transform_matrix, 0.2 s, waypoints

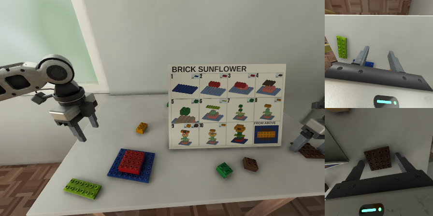R 447 -485 753, 0 0 -100, 7 -100 0, 88. L 382 292 819, 1 0 -100, 100 -5 1, 55. Base. Camera 128 10 1109, 82 9 -57, 11 -99 0
right matrix: 0.998 0.070 0.002 0.447 0.070 -0.998 0.001 -0.485 0.002 -0.001 -1.000 0.753; gripper: 0.088
left matrix: 0.051 0.999 0.005 0.382 0.999 -0.051 0.002 0.292 0.002 0.005 -1.000 0.819; gripper: 0.055
base: 0.000 0.000 0.000

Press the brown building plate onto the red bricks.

right matrix: 0.999 0.055 -0.001 0.446 0.055 -0.998 0.002 -0.485 -0.001 -0.002 -1.000 0.753; gripper: 0.049
left matrix: 0.051 0.999 0.006 0.382 0.999 -0.051 0.002 0.292 0.002 0.005 -1.000 0.819
